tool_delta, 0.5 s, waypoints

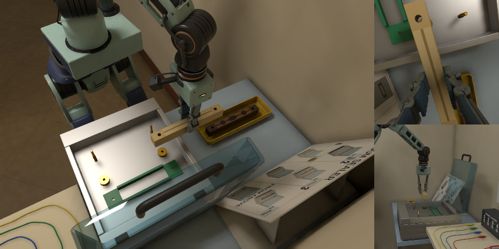R 28 596 441, 1 100 1, -51 0 86, 25. Base. Camera 805, 3 81 58, 100 -4 0

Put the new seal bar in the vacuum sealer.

R667573508499501500475 B500500500
